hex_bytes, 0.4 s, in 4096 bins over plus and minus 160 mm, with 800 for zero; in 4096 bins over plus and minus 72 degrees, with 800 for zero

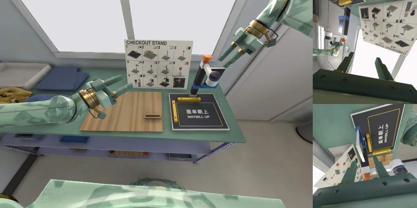R 313 263 450, -41 91 0, 1 0 -100, 46. L -129 278 325, 69 9 72, -72 0 69, 60. Base. Head 4 52. Camera 530, 0 79 61, 100 0 0

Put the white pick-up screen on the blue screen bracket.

9ACAE5513803802805635800800800800800800748800800800800800
